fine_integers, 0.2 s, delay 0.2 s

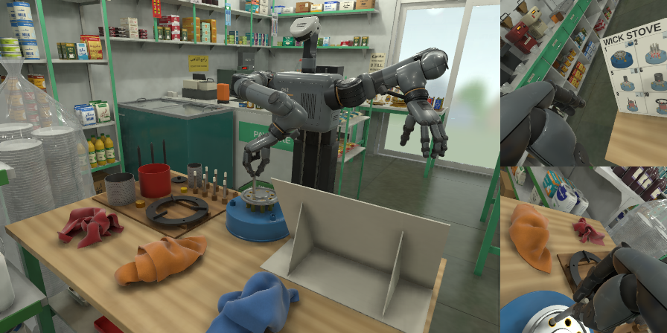R 596 93 214, 3 -5 -100, 61 -79 6, 0, tips 17 39 123, 24 56 124, 6 53 124, -14 42 57. L 399 523 332, 0 0 -100, -70 -71 0, 96, tips 17 13 122, 29 -106 123, 6 -107 125, -18 -107 121. Camera 1417 636 579, -78 -53 -33, -57 82 2
59558,9265,21365,29211,9876,163,0,1708,3906,12275,2429,5589,12432,560,5271,12426,-1352,4244,5651,39884,52251,33198,-29042,11928,31,9600,1685,1264,12196,2906,-10598,12349,560,-10690,12459,-1799,-10702,12099

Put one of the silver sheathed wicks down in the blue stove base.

59493,8887,20366,29207,9871,166,0,1774,4806,11946,2431,5006,12233,560,4912,12218,-1335,4208,5668,39861,52239,33209,-29041,11925,30,9600,1684,1264,12196,2906,-10598,12349,560,-10690,12459,-1799,-10702,12099
